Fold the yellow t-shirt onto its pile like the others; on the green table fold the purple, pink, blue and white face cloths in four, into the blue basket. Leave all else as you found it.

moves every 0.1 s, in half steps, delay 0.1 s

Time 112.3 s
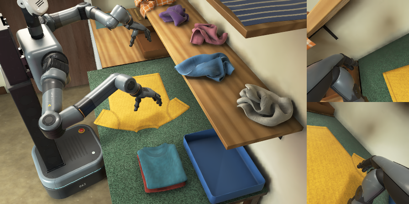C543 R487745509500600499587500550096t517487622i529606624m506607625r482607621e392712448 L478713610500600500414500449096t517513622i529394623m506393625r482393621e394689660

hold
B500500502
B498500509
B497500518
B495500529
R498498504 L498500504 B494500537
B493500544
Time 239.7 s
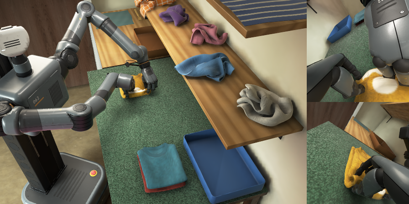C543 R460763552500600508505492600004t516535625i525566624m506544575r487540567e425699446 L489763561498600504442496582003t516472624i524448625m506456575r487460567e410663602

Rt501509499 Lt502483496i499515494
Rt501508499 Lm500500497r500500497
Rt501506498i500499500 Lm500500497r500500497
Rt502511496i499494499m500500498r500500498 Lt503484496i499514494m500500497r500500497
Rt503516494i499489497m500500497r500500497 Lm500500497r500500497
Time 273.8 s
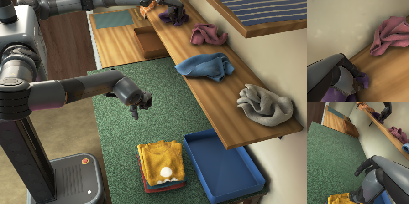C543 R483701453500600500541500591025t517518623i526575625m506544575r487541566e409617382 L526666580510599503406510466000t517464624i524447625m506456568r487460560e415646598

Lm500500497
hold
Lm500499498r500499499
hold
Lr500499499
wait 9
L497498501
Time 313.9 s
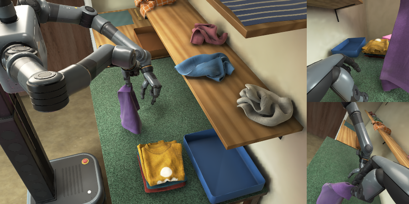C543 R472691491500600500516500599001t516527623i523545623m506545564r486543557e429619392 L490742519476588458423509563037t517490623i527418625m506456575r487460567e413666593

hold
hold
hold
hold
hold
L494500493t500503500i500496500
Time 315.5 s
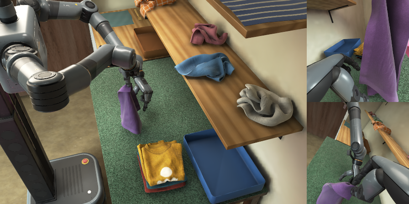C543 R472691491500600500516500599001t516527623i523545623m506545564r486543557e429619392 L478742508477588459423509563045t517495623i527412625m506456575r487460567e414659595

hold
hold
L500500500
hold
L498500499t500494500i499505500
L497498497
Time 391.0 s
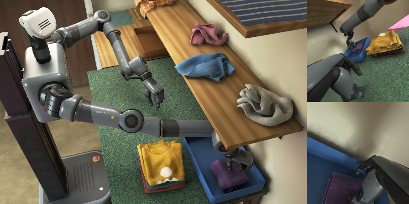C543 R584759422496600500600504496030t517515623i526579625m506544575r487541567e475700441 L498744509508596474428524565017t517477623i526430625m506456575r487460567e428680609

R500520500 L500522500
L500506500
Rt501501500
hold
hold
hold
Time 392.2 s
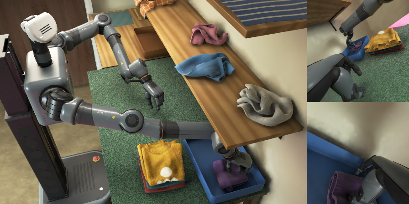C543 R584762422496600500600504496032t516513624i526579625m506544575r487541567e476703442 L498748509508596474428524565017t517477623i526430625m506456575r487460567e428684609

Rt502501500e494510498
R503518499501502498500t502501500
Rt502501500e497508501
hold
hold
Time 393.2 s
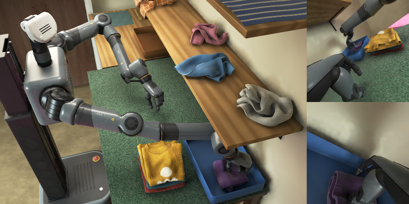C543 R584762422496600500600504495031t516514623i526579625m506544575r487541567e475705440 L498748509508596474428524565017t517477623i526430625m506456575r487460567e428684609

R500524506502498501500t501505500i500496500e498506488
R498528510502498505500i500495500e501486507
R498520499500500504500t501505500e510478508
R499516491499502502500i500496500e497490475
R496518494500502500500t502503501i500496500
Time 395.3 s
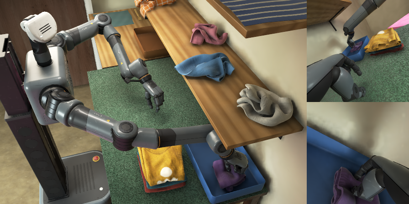C543 R580761423494600500600506496004t516531623i525559626m506544575r487541567e470701422 L498748509508596474428524565017t517477623i526430625m506456575r487460567e428684609

Rt502516495i498482492
Rt502516495m500500497r500500497
Rm500500497r500500497
Ri499485494m500500497
R501514498m500500497r500500497 L503496499
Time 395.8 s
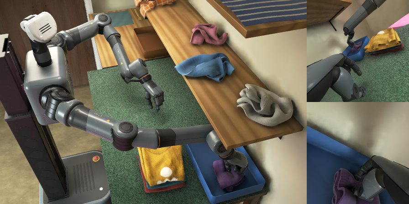C543 R580761423494600500600506496001t516532623i524556624m506544570r487541562e470701422 L498748509508596474428524565017t517477623i526430625m506456575r487460567e428684609

R501500498m500500497r500500497e498492499 L503482499e500480500
R501482498m500500497e498474499 L503466499e500464500
R499464497m500500497r500501497e498462499 L503456499e500456500
R498454499m500500497e499456497 L500452500e500454500
R500454500e500456500 L498456499e500456500
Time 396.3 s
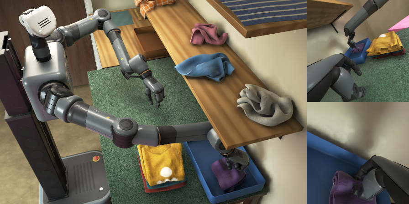C543 R580755422493600500600507495001t515532623i524555625m506544566r487541558e469696422 L498740509508596474428524565017t517477623i526430625m506456575r487460567e428677609

R500468500m500501498r500501499e501464503 L498470499e500468500
L500488500
hold
hold
R502496501
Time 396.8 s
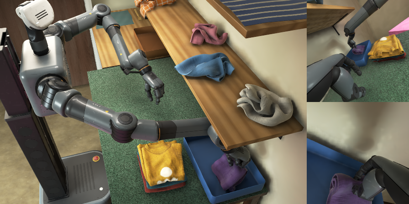C543 R580750422493600500600507496001t515532623i524555625m506545563r486542556e469689422 L498734509508596474428524565017t517477623i526430625m506456575r487460567e428670609

hold
hold
hold
R498498499501500498500
R498498499502500496500
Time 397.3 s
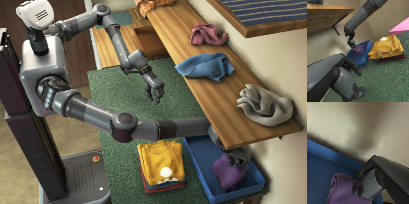C543 R580750422494600500600506496001t515532623i524555625m506545563r486542556e470689422 L498734509508596474428524565017t517477623i526430625m506456575r487460567e428670609

R498496499502502494500
R496492498503502493500
R496488498502502490500
R494488498503504488500
R493486497505504487500
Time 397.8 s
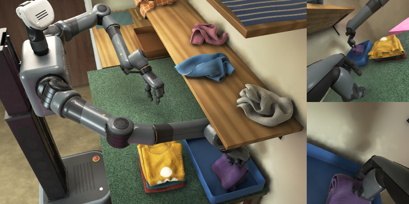C543 R580748422501600502600499494001t515533623i524555625m506545563r486542556e466688416 L498734509508596474428524565017t517477623i526430625m506456575r487460567e428670609

R491484496506504485500
R491482496504504484500 L500500500
R490480498503502486500
R490478498505502487500
R488480497505504487500
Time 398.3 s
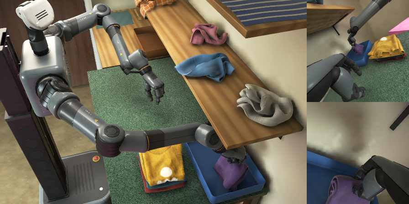C543 R578743421515599506599486490001t515533623i524555625m506545563r486542556e459687406 L498734509508596474428524565017t517477623i526430625m506456575r487460567e428670609

R487478495503504486500i499484493
R487476495504504484500
R487476495504504484500
R486476497505502487500
R484474496505502487500
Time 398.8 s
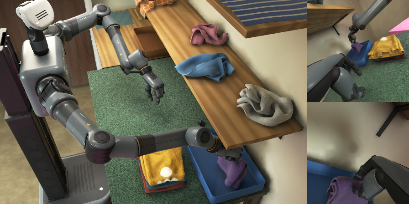C543 R575736420528596509595473486000t514534623i524555625m506545563r486542556e452685398 L498734509508596474428524565017t517477623i526430625m506456575r487460567e428670609

R483474493505504487500t504514496
R481470492505506487500
R480466490505506487500
R479466489507504488500e468480478
R475466488507504488500e468478478
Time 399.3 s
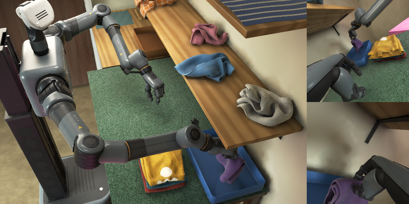C543 R570728419540591512591462480000t514534622i524555625m506545563r486542556e444683392 L498734509508596474428524565017t517477623i526430625m506456575r487460567e428670609

R475468488505504489500e469480481
R474472489505504489500
R476478490
R480484490
R485488494
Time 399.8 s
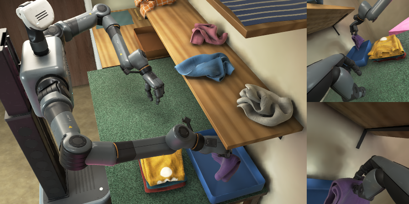C543 R564720416548587514586456476000t514534622i524555625m506545563r486542556e435677387 L498734509508596474428524565017t517477623i526430625m506456575r487460567e428670609

R488494497
hold
R498498499
hold
hold
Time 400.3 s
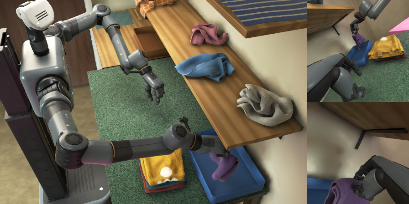C543 R562719415548587514587456476000t514534622i524555625m506545563r486542556e433674386 L498734509508596474428524565017t517477623i526430625m506456575r487460567e428670609

hold
hold
hold
hold
hold
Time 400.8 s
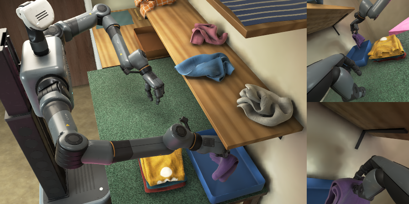C543 R562719415548587514587456476000t514534622i524555625m506545563r486542556e433674386 L498734509508596474428524565017t517477623i526430625m506456575r487460567e428670609

hold
hold
hold
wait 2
R496500498
R494502498
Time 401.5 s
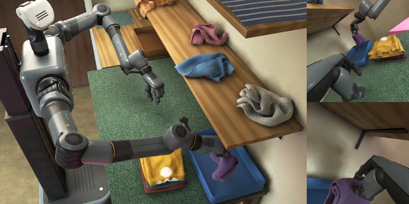C543 R562719415548587514587456476000t514534622i524555625m506545563r486542556e433674386 L498734509508596474428524565017t517477623i526430625m506456575r487460567e428670609

R493502497499498502500
R493502497498496504500
R493504497496496505500
R491508496496496505500
R491512496496496505500
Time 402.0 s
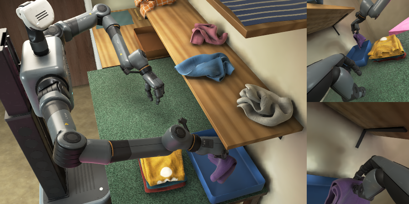C543 R560720414545588513588458479000t514534622i524555625m506545563r486542556e432672386 L498734509508596474428524565017t517477623i526430625m506456575r487460567e428670609

R493516497495494507500
R496518498495494507500
R498520499495494507500
R504522500494496509500
R508526501496498509500
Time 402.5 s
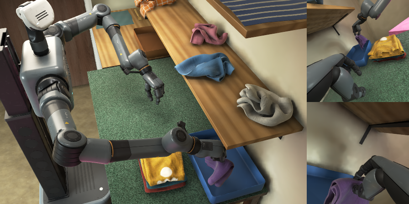C543 R558725414539591512591462485000t515534623i524555625m506545563r486542556e433671386 L498734509508596474428524565017t517477623i526430625m506456575r487460567e428670609

R511528505496498509500
R513528505497498507500
R516524504498498506500
R517522505498500506500
R520520508498500506500
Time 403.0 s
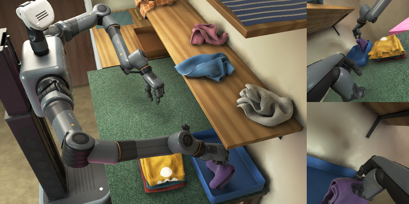C543 R561732414532594510594469488000t515533623i524555625m506545563r486542556e438676388 L498734509508596474428524565017t517477623i526430625m506456575r487460567e428671609

R523520507498500506500
R523518507498500506500
R523518507498500506500
R525516508498500504500
R525516508498500504500
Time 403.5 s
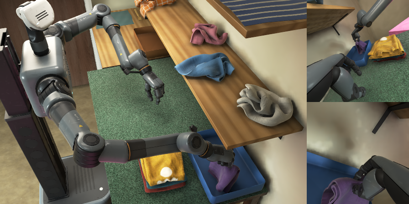C543 R567738416527596508596474489000t515533623i524555625m506545563r486542556e445682393 L498734509508596474428524565017t517477623i526430625m506456575r487460567e428671609

R523518507498500506500
R523518507
R523518507499500502500
R523518507
R523518507
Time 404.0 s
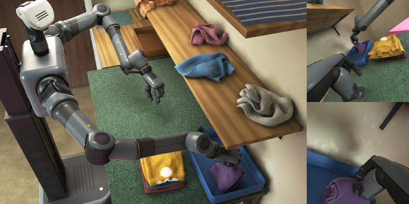C543 R574743418523597507597478489000t515533623i524555624m506545563r486542556e452687399 L498734509508596474428524565017t517477623i526430625m506456575r487460567e428671609

R523516507e521512524
R525516508e522510526
R525516508e521514528
R523518507e521514528
R521516506
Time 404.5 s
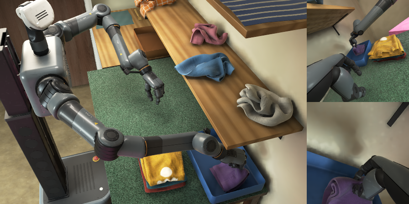C543 R581749420523597507597478489000t515533623i524555624m506545563r486542556e458691406 L498734509508596474428524565017t517477623i526430625m506456575r487460567e428670609

R519514506
R519510506
R516510504
R511508505
R509506504
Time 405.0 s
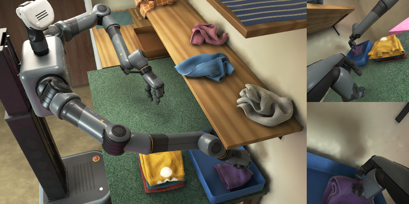C543 R586753421523597507597478489000t515533623i524555624m506545563r486542556e463694413 L498734509508596474428524565017t517477623i526430625m506456575r487460567e428670609

R506504502
R504502502
hold
hold
R498498499
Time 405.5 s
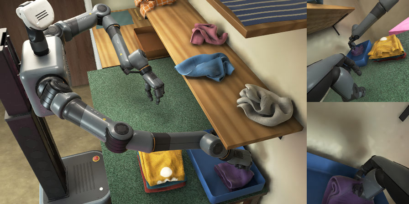C543 R587754422523597507597478489000t515533623i524555624m506545563r486542556e465695416 L498734509508596474428524565017t517477623i526430625m506456575r487460567e428670609

hold
hold
R502498501i499485494
R504498502t503509497i499492496m500499503r500500502
R506498502t502499500i500504500m500498507r500498506
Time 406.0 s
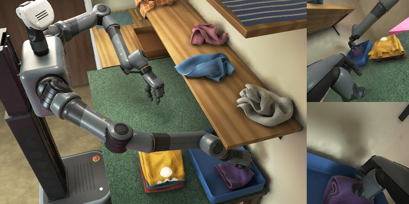C543 R587754422523597507597478489000t515533623i524555625m506545563r486542556e465695416 L498734509508596474428524565017t517477623i526430625m506456575r487460567e428670609

R506496502t502492500i501513500m500501508r500499506
R506496502t502491501i501514501m500499508r500499505
R504496502t502492501i501512500m500500505r500499505
R504494502501500498500t501496500i501505500r500499504
R506490502502500496500t500499500i500500499m500500501
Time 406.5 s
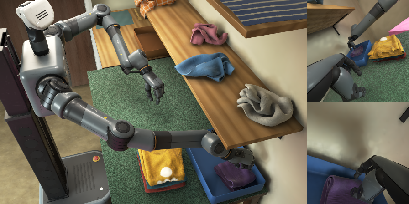C543 R589753422523597507597478489015t517524624i526569625m506543574r487541564e466695418 L498734509508596474428524565017t517477623i526430625m506456575r487460567e428670609

R506486502500500494500i500498500
R506486502t500501500
R506488502502500496500
R505486504502500494500
R498478504503500493500
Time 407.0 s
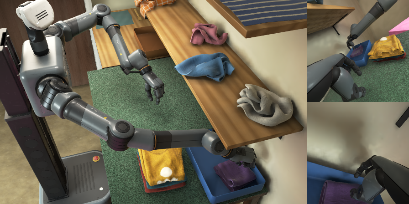C543 R591750423527596508596474488016t517524624i526569625m506543575r487540566e466694418 L498734509508596474428524565017t517477623i526430625m506456575r487460567e428670609

R491470501504500491500
R488464502503500488500
R487464505502500490500
R475472509503500493500
R461478512502500494500
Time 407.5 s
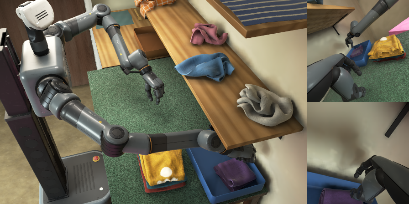C543 R589741424535593510593466488016t517524624i525569625m506543575r487540566e461694410 L498734509508596474428524565017t517477623i526430625m506456575r487460567e428670609

R453480513502500494500
R453480515
R453480515502500496500
R453480513502500496500
R453480513502498496500e463480468
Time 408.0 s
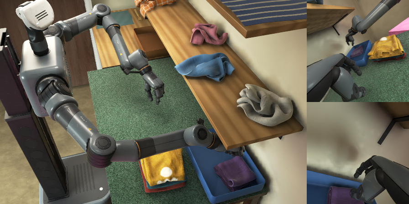C543 R577735428540591511591462487016t517524624i525569625m506543575r487540566e450692398 L498734509508596474428524565017t517477623i526430625m506456575r487460567e428670609

R458482513502498496500e470476473
R475490509e484484485
R492498503e495498496
R500500500e498500499
hold
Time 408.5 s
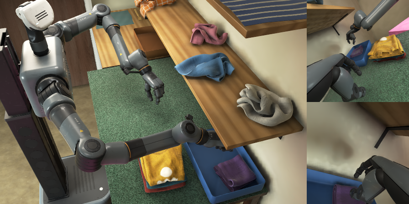C543 R569731431542590512590459487016t517524624i525569625m506543575r487540566e444689393 L498734509508596474428524565017t517477623i526430625m506456575r487460567e428670609

B499500500
B491500500
B476500500
B461500500
R488490497 B452500500
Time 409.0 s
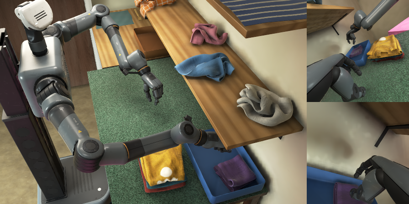C543 R566733430541590512591460488016t517524624i525569625m506543575r487540566e440689392 L495735508507596474427523565017t517477623i526430625m506456575r487460567e423670608

B451500500
B456500500
B469500500
B485500500
hold
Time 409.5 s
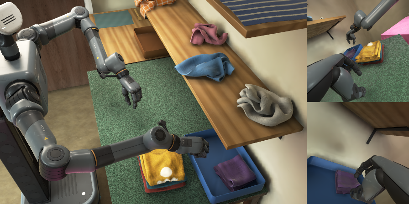C543 R541731423542590512590459487016t517524624i525569625m506543575r487540566e417689385 L470734501509596474428524565017t517477623i526430625m506456575r487460567e401671601

hold
hold
hold
hold
hold
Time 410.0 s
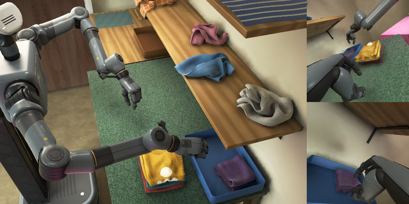C543 R541731423542590512591460487016t517524624i525569625m506543575r487540566e416689385 L470734501508596474428524565017t517477623i526430625m506456575r487460567e400670601

hold
R495498502499496502500t500498500i500502500 L501490503t500502501i500498500
R483494504497494503500t500493500i501507500 L498476504502498501500t500505501i500495500
R474488505495490502500t500487500i501513500 L497462507503496499500t500505500
R469488507494486504500t500488500 L498454510503494499500
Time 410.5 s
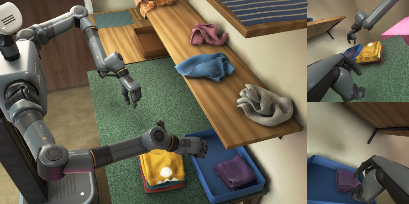C543 R540731423541591512591460490019t517522624i526571625m506543575r487540566e415687384 L470732502508596474427523565020t517479624i526428625m506456575r487460567e400668601

R463484511493482506500i501507500 L502442512503492499500
R458482513491478507500 L505430515504492500500
R453480515491476507500 L507422516504490500500
R452482517490476509500 L508418516505490498500e480438496
R453484515490474509500 L512416518505490498500
